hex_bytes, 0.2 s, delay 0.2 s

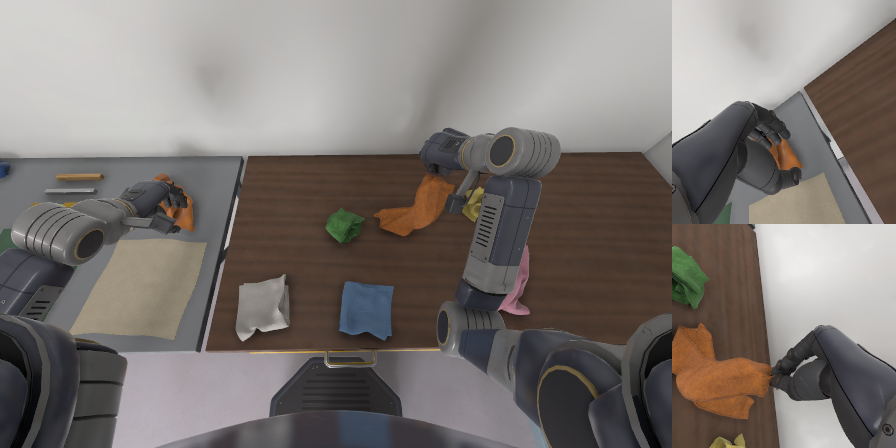R 227 457 437, 28 89 37, -73 -6 68, 0, tips 16 41 125, 22 52 126, 8 51 126, -12 47 122, -28 49 109. L -340 488 333, 0 98 20, 2 20 -98, 40, tips 15 -19 125, 21 -74 125, 4 -74 125, -12 -75 122, -27 -77 109. Base. Head 0 57. Camera 1471, 0 84 54, 100 0 0

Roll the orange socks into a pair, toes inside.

7F57E98367ED8227EAFFF80080080080080080080080080080080080080080080080080080080080080094D800800800800800800800800800800800800800800800800800800800800
